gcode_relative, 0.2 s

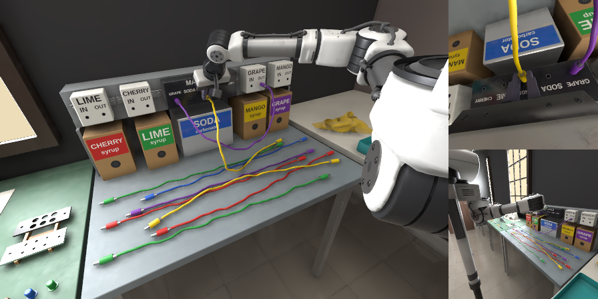R 889 0 262, 64 -1 -77, 2 100 0, 14. Base. Camera 184 253 499, 77 -34 -54, -43 -90 -5

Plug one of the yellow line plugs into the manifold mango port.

G91 G1 X7.7 Y0.3 Z-0.2 A0.0 B0.0 C0.0 S0.4
